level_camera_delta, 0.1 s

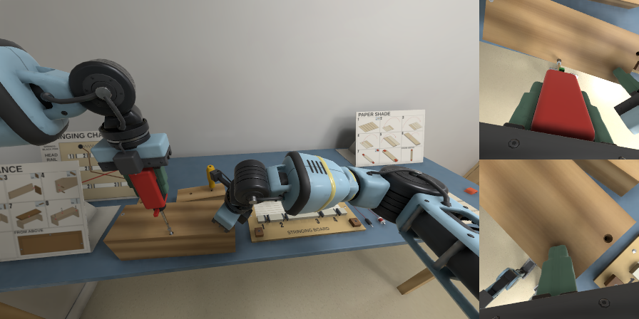R -49 415 282, -34 92 19, 47 -1 88, 0. L -194 254 254, 0 100 0, 99 0 17, 42. Base. Camera 548, 0 57 82, 100 0 0

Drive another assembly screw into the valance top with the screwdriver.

R500516499498500498500 L499513502499502500490 B500500500
